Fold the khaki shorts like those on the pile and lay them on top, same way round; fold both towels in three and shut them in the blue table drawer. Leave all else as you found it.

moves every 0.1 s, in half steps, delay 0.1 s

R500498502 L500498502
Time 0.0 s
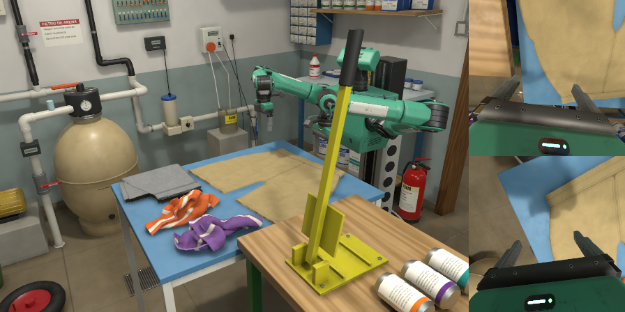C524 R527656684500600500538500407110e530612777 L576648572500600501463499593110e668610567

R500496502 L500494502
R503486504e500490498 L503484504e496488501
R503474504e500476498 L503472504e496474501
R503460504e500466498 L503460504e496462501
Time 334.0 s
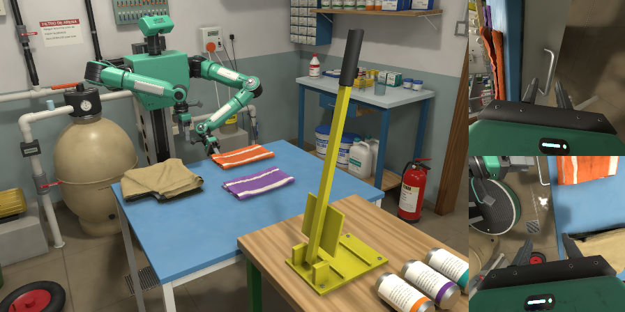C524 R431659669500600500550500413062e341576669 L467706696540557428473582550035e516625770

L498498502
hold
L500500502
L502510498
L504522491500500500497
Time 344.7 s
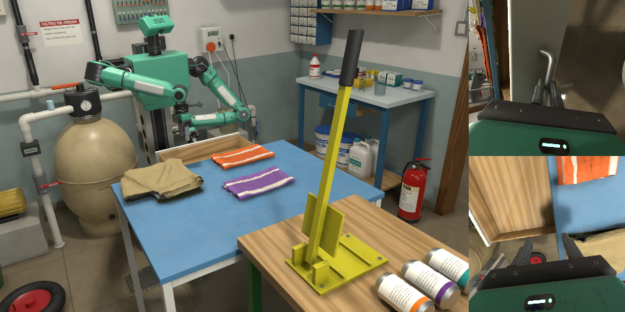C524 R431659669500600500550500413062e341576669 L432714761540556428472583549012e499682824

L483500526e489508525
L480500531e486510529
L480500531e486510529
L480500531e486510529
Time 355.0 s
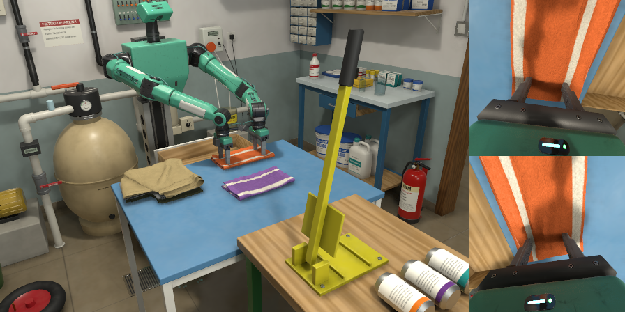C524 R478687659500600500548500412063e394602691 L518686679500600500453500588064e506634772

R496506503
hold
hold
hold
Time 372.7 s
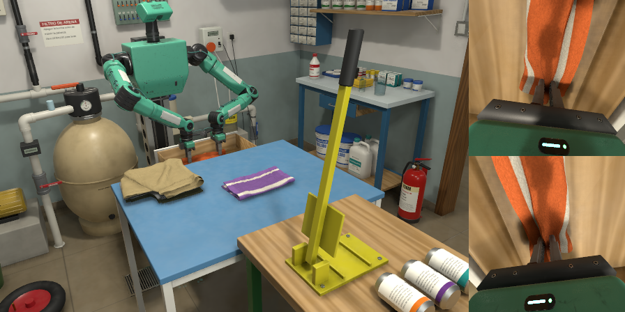C524 R424717727500600499548500412011e368608675 L463716748500600499452501588011e512652827

R498506502 L499508504
R496506503 L497510505
hold
hold
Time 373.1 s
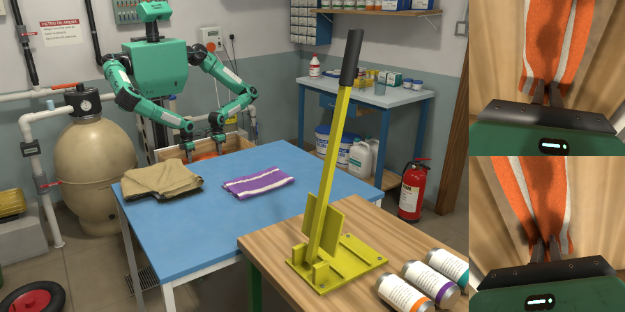C524 R424718728500600500548500412011e368609676 L463717749501600499452501588011e512652828

hold
R498496500 L498500502
R498490498 L498494500
R496488493 L497490495
R495486485 L495488487
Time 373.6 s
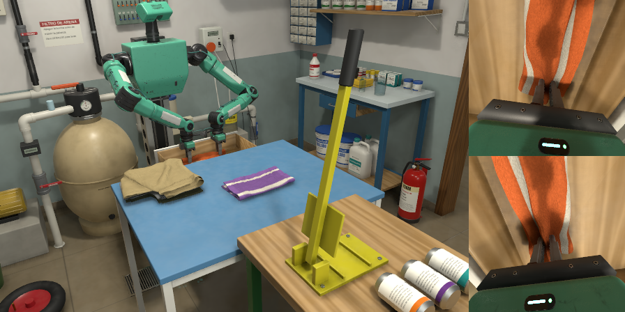C524 R424717727500600500548500412011e368609675 L463717749501600499452501588011e512652828

R494490479 L494492479
R493496475e493484493 L493496475
R493500475e491488494 L492498473500500500492
R493498475 L493500475
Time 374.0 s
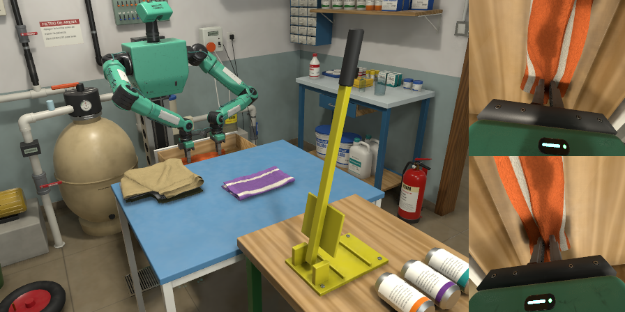C524 R423716722500600500548500412011e365605673 L463715744500600500452500588010e510653823

R492498481 L492500481
R495498487 L495500487
R497500495
hold
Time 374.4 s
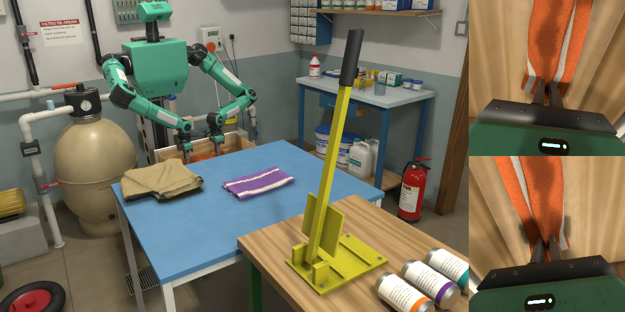C524 R422715719500600500548500412011e363605673 L462715740500600500452500588010e509654820

hold
hold
hold
hold
R498498502
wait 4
R496488501 L496488499
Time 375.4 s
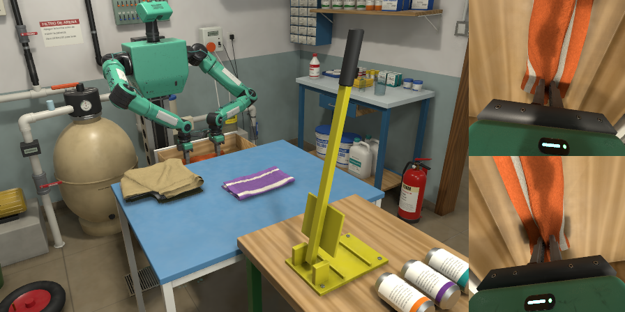C524 R422715719500600500548500412011e363605673 L462715740500600500452500588010e509654820

R496476499 L496476499
R494470499 L493470497
R494472499 L493472497
R496482499 L496482499
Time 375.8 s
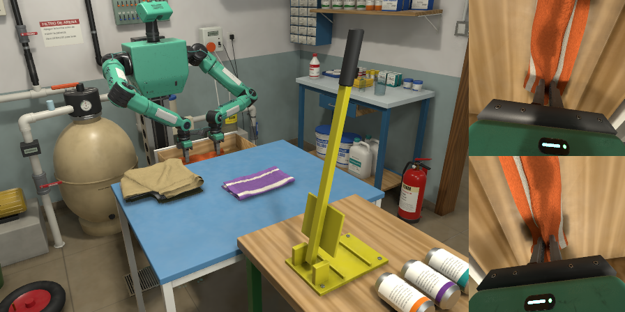C524 R422711719500600500548500412011e362601671 L461711740500600500452500588010e510653819

hold
L498498502
hold
hold
hold
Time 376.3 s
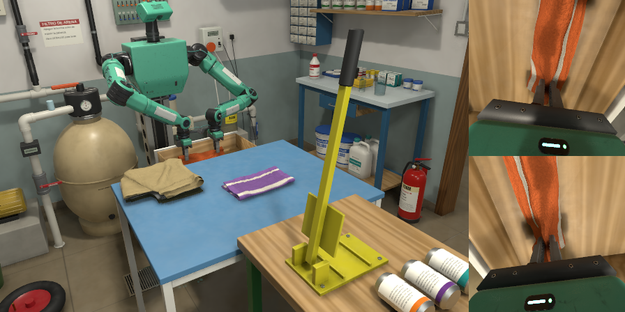C524 R421710718500600500548500412011e361601671 L461709740500600500452500588010e510653819

R498488502498500498500 L498488500498500498500
R499476504495500497500 L499476504495500497500
R500468512493500495500 L500468512493500495500
R500468522489500494500 L500468522491500496500
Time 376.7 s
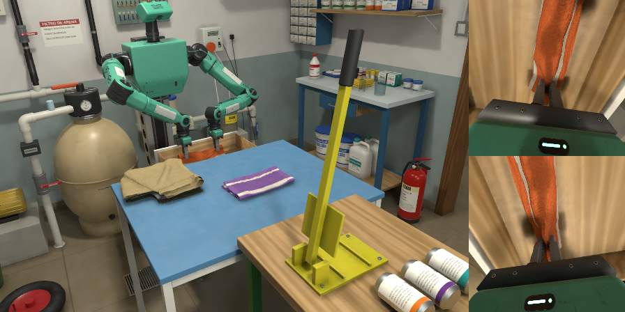C524 R421707719501600498548497412011e361599671 L461706740502600498452503588010e511652819

R501476535489500494500 L501476533489500494500
R503486542489500494500e533502514 L501486543489500494500
R503494544491500496500e536506515 L501492545491500494500
R501496545491500496500e534510516 L501496545493500495500
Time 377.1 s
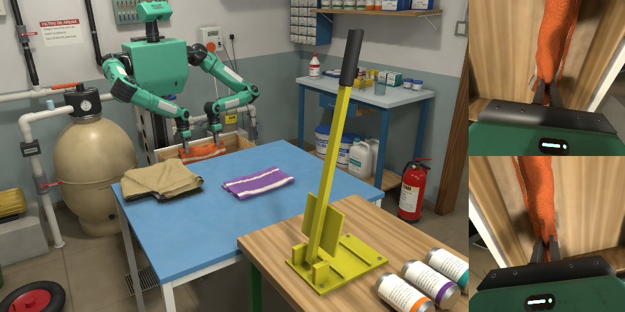C524 R422702726505599490548489413011e366598672 L462702748506599490452511587010e514650827

R501496547493500495500e534512518 L501496545493500497500
R501498545495500497500 L501498545495500497500
R499498535495500497500 L501498535495500497500
R499498525 L499498523
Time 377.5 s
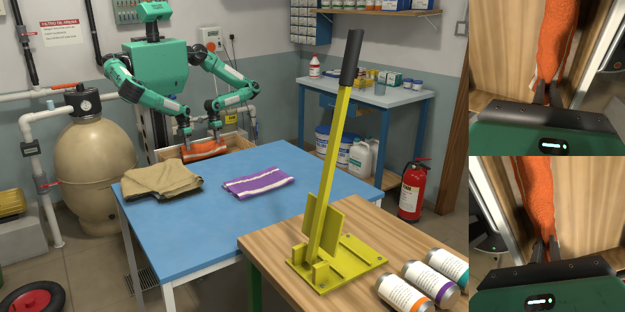C524 R423702737508599486547483413011e374601677 L462702758508599485453517587010e516646838

L498498513
hold
L498498500
hold
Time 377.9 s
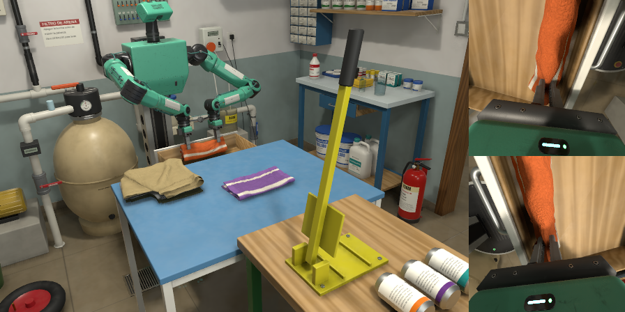C524 R423702738508599485547483413011e375601677 L462702759508599485453517586010e516645840

hold
hold
hold
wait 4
R498506500498500498500 L498504500498500498500
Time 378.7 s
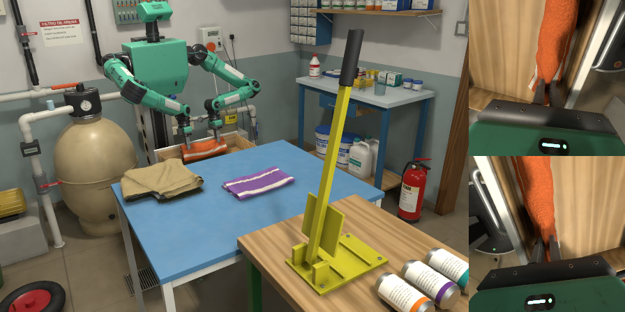C524 R423702738508599485547483413011e375601677 L462702759508599485453517586010e516645840

R498512500 L498512500
R498520500498500498500 L498520500498500498500
R498522498498500498500 L497524496498502498500
R500520490498500498500 L500520488
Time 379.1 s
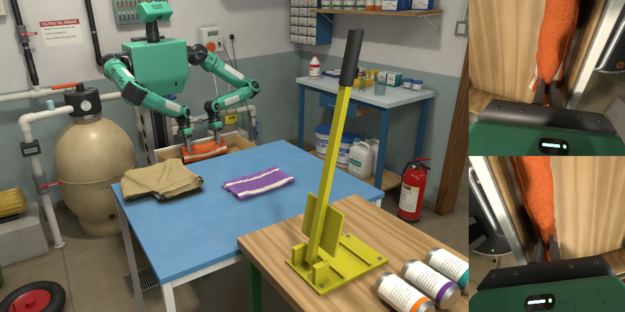C524 R423706738509598484547482414011e376604678 L462705759509598484453518586010e516646840

R502514479 L502512481
R503508473 L505506476
R505506473 L507506474
R505506474500500500500 L505506474
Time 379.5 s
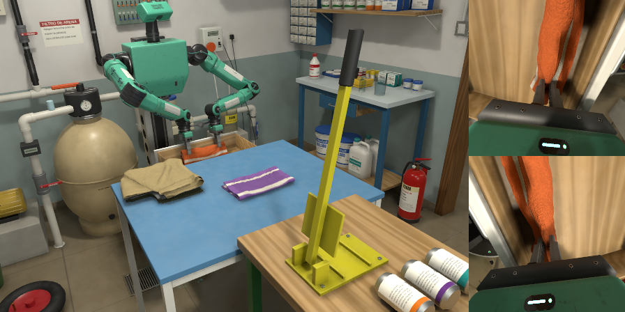C524 R424709733509598484547481414011e374605677 L464709754509598484454519587010e515648837

R505506476502500502500 L505506474502498502500
R505506476 L503506475
R505506474502500500500e493492495 L503506477502500502500
R502504479502500500500 L502504481
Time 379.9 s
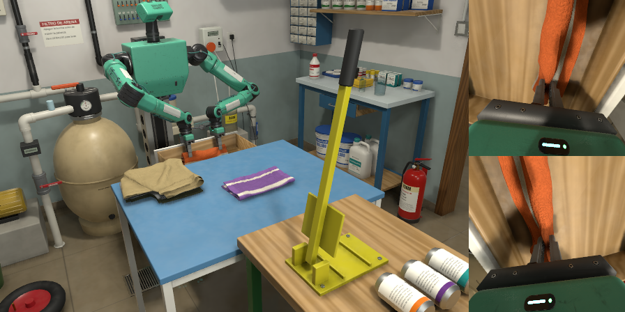C524 R425710728508599485547483414011e372604676 L465710749508599485453517586010e514649834

R502502487 L502502487502500500500
hold
R498500498500500500500 L500498498
R498498500
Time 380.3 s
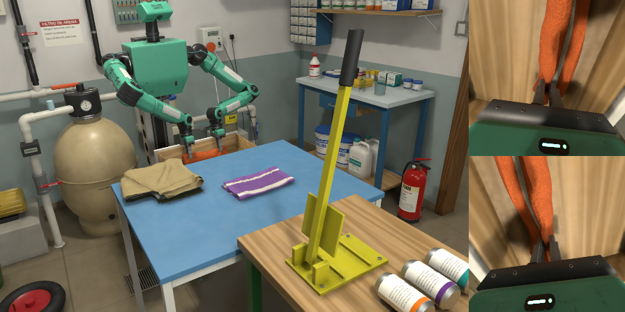C524 R426711725508599486547484413011e371603676 L465711747508599486453516587010e513650831

L498498500
hold
hold
R498496498495500497500 L498496498496500499500
R497494496491500496500 L497494496491500496500
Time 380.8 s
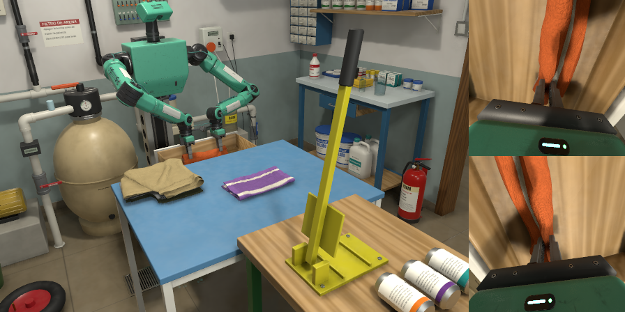C524 R426711725509599485547483414011e371603676 L465711746508599485453517587010e513650831

R497492495486500493500 L497492495486500493500
R498490492482500491500 L496490493483500489500
R496490491482500489500 L496488491482500489500
R496490491482500489500 L496488491482502491500
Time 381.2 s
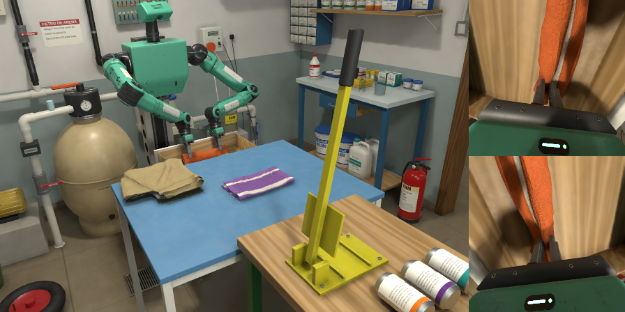C524 R426709724514596475546471416011e372603676 L465709745514596475454529584010e513650833

R496490493484500493500 L498490492486502493500
R497492496489500494500 L497492496491500494500
L498496498
L498498500498500498500
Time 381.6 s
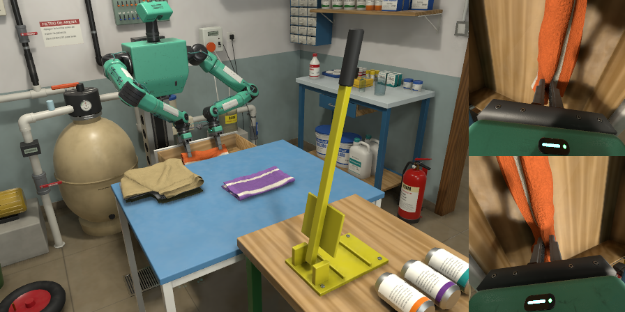C524 R426708723518593467545462419011e373604677 L465708744518593468456537582010e512651835

hold
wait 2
R499502496 L499502496
R502508491 L502508491
R502512487 L502512487
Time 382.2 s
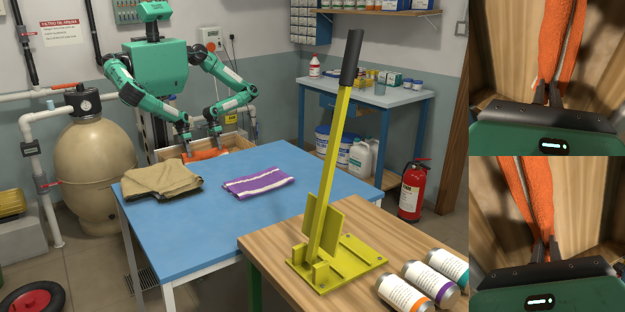C524 R426708722518593467545462419011e373604677 L465708743518593467456537582010e512651835

R501516485500500500500e500502500 L501514485
R495516485502500502500 L495514485502500502500
R489514484505500503500 L489514486505500503500
R481510486507500503500e471506488 L483510485507500503500
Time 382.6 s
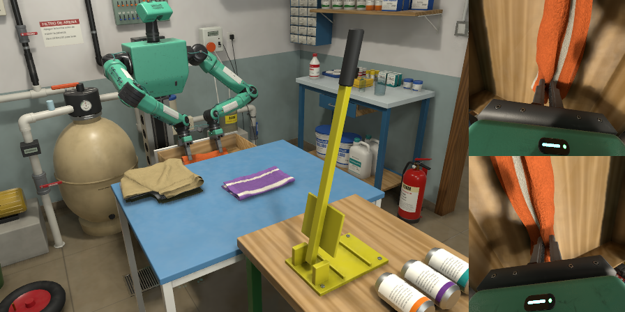C524 R426712719517593468545463418011e372605677 L465712740517593468456536582010e511652832

R477508488507500503500e462508483 L477506486507500503500
R475506489507500503500e460514486 L475506489507500503500
R477506488507500505500e460512486 L476506491509500504500
R477506488511500506500e458508486 L478506490511500506500
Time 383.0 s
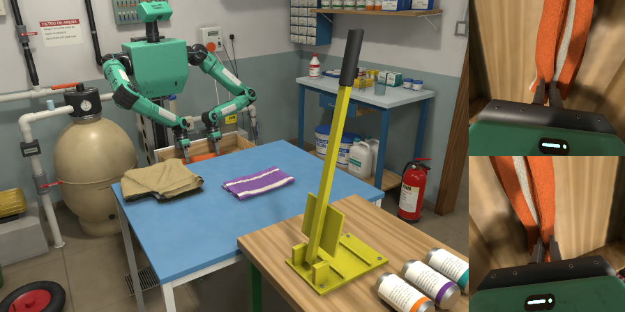C524 R422714716515595473546469417011e365606674 L462714737515595473455531584010e509656827

R478506490514500507500e459508488 L480506490514500507500
R476506491514500509492e461508490 L480506490514500509500
R478506492514500507500e463510491 L478506490514500507500
R482504493511500506500 L482504493511500506500
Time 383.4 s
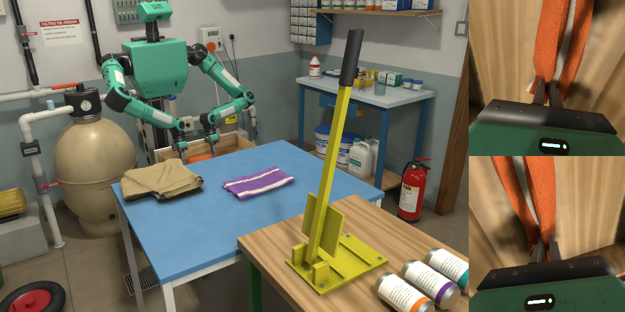C524 R418715714510598481547479414010e357608671 L457715735510598481454521586009e506658821

R487504495509500504500 L487502497509500504500
R493502497
R496502499
L498500500
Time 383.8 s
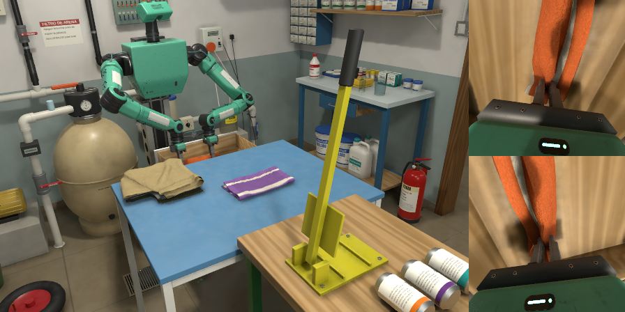C524 R416716713508599488548485413010e352608670 L455716734507599488453514587009e504659817

hold
hold
R499498504500500502500 L501496506502500502500
R500494512 L504492511
R504494520503500504500 L506492519502500502500
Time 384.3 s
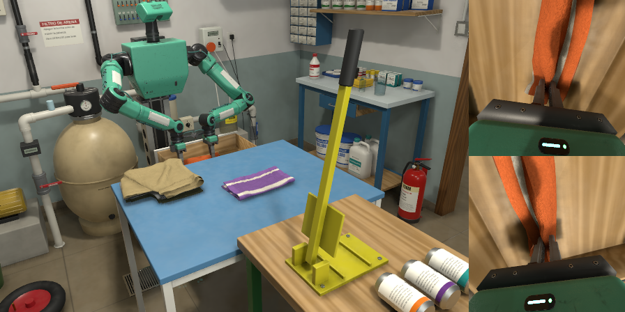C524 R416715713507599488548486413010e353608670 L455715734506599488453513587009e505659817

R508494529505500503500 L506494527505500503500
R509496533507500503500 L507498533507498503500
R505498534507500503500 L507498533507498503500
R501498533507500503500 L502498532507500503500
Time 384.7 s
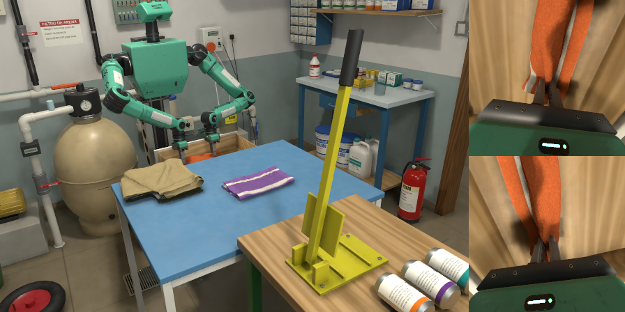C524 R417715719505599491548490413010e356609671 L456714740505600492452510587009e507657821

R499500533507500505500 L499500533507500503500
R496500531507500505500 L495500534507500503500
R494500530507500505500 L492500532507500503500
R491502526507500503500 L493500524507500503500
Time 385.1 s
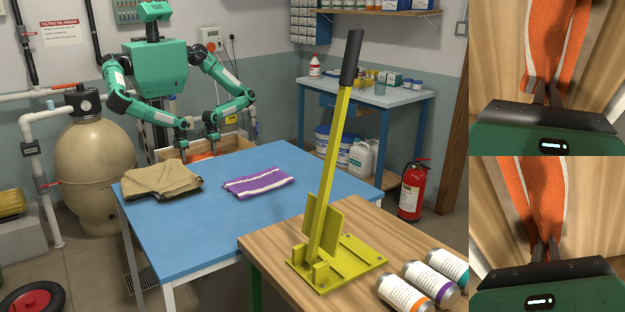C524 R417715725502600496548495412010e358611672 L456714747502600496452505588009e508656825

R491502518507500503500 L493502516
R496500509 L495500507502500502500
hold
hold
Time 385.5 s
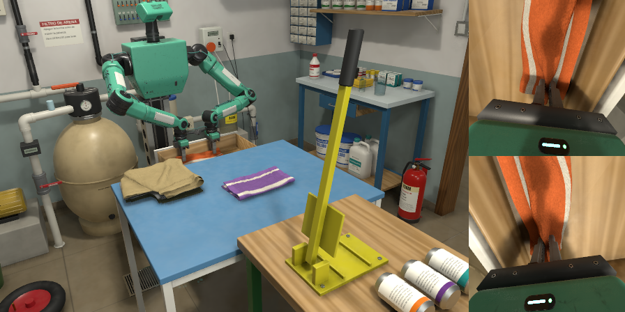C524 R416715728501600499548499412010e359612673 L456715750501600499452502588009e508656827

hold
R501500506502502500500 L503500505
R506500511502502502500e513498503 L508500509502502502500
R513500516505502503500 L515500511505504503500
R518500519505504503500 L521498512505504503500
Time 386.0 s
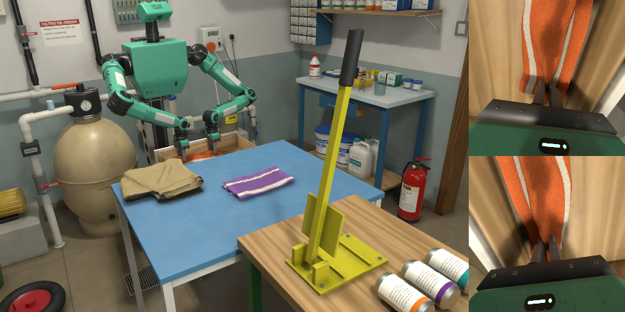C524 R417715730500600500547500412010e361612674 L457715751500600500453500588009e510654828

R518500519506504501500 L523498514505502503500
R519500521506504501500 L521498514506502501500
R518498519505504503500 L522498516506504501500
R518498519505504503500 L521498514504504501500
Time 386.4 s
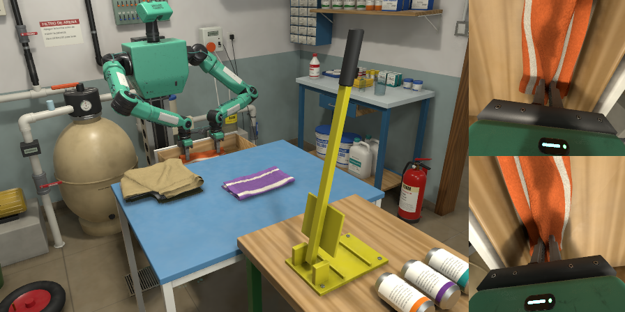C524 R421715733499600503545503411010e364614675 L461715753499600503455497589009e512652830

R518500519504504501500 L521498514502504502500
R518500519 L521500514502504502500
R513498516502504500500 L515498511
R508498511 L510498508502502502500
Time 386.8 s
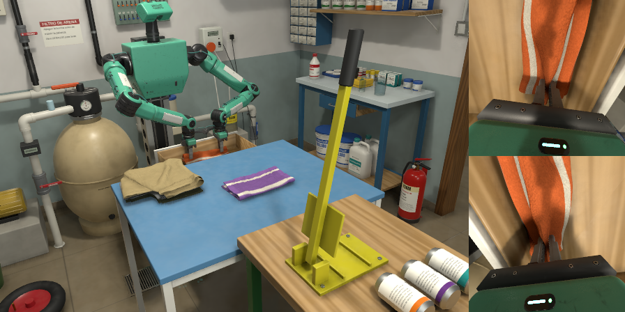C524 R425715737497600506543506410010e368616677 L466715756498600505458494591009e514649833

R503500505
hold
L498498500
hold
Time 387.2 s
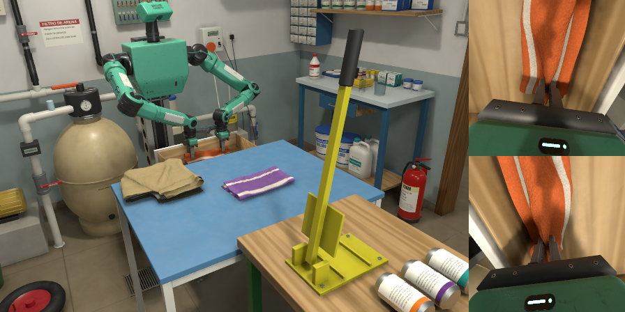C524 R427715738497600506542507409010e369617678 L468715757497600506459493591009e515648834

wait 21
R500494498498500498500 L498498500500498498500
R499490496493498497500 L496498499
R498486492489496494500 L495498497495496497500
R500484488484494493500 L495498495493494497500
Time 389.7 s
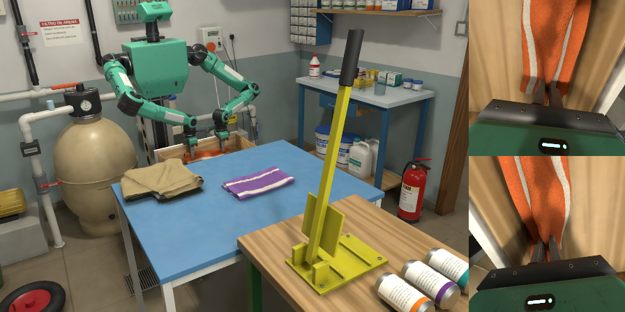C524 R427714738499600503543503410010e369616678 L467715757498600505458494590009e515648834

R501484485482494491500 L495498495495494497500
R501486485482494491500 L495498495495494497500
R501486484482494489500 L495498495495492497500
R503486483482492489500 L494496493493492497500
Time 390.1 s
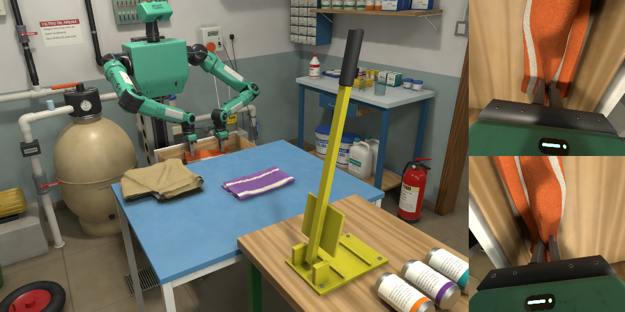C524 R427711734506599489547487413010e371612678 L467715755500600501452499588009e514649834

R503486483482492489500e513482502 L494496491495492497500
R502486481482492491500 L494498491495492497500
R504488481484492491500 L496498491495492497500
R504490479484492491500 L496496491495492497500
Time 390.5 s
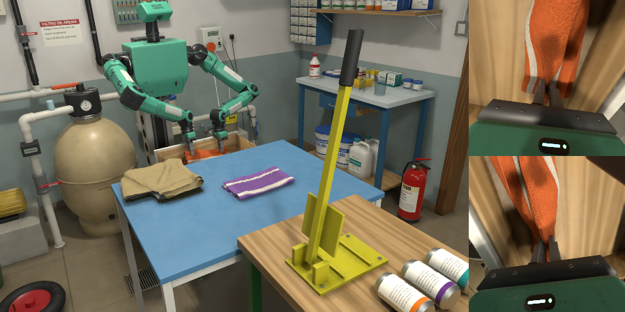C524 R429708730514596477551473418010e373608678 L466715753502600497447503585009e513650834

R503492483486494493500 L494496493
R502494489491496494500 L495498495498496498500
hold
R498498498
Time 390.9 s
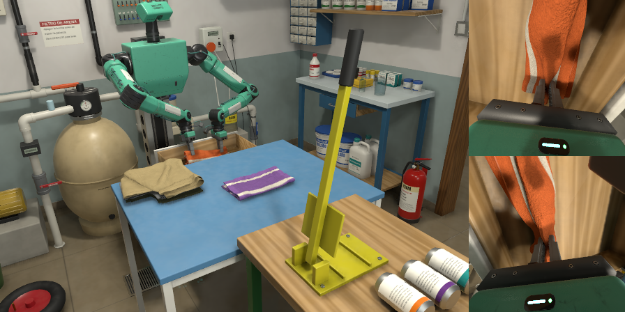C524 R429707728519594472552466422010e373608678 L466715752503600496445505583009e512651834

hold
hold
R498498500
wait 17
R499498496495500497500 L499498496495500497500
R500498492493500495500 L502496491491500494500
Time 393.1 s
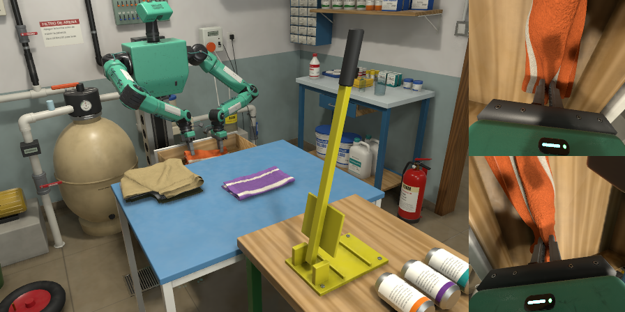C524 R429707727519594471552466422010e373608678 L466715752503600496445506583009e512651834

R502498487491502494500 L503496487486502491500
R503498485488502492500 L505494485481504488500
R503500483488502492500 L507494482479504488500
R505502483488502492500 L509496482479502488500
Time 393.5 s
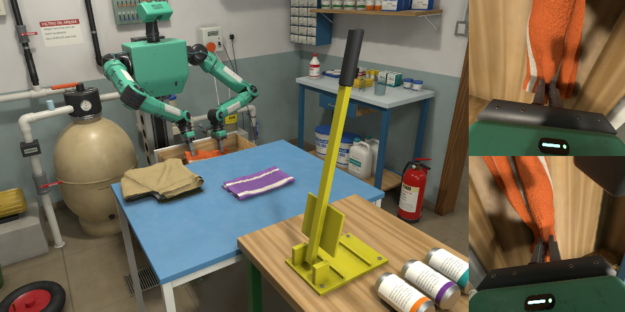C524 R430707725522591466550459423010e373608678 L467714749509599486447516583009e512651835

R504502481488504492500 L508496480479502486500
R504500481486504491500 L508496480479504486500
R505502483486502491500 L508496480479504488500
R505504483486502493500 L508496480481502488500
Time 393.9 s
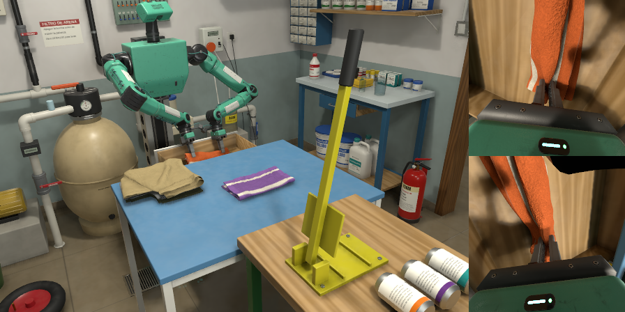C524 R432708720527586457545449427010e374610679 L469714745518593469451536580009e511651838

R505504483486502493500e509506506 L510496478481502488500
R505504483486504491500e512506508 L509498476479502488500
R505506483486504491500 L510498478479502488500
R505508483486502493500 L508496478479504486500
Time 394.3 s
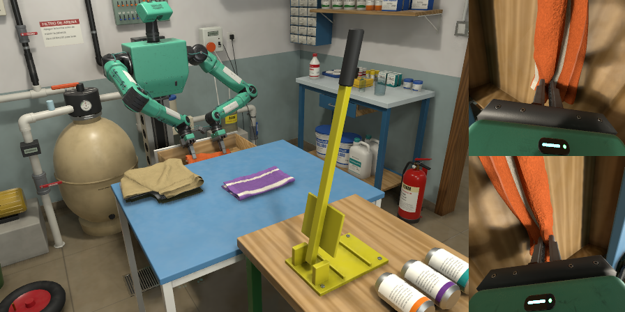C524 R433709717530581449541441431009e376612680 L471713740525587458455549575009e510652839

R505506483486502493500 L508496478479504486500
R505506483486502493500 L508498478479502488500
R506510480491502494500 L511500475484502491500
R508514478493504495500 L513500473486504493500
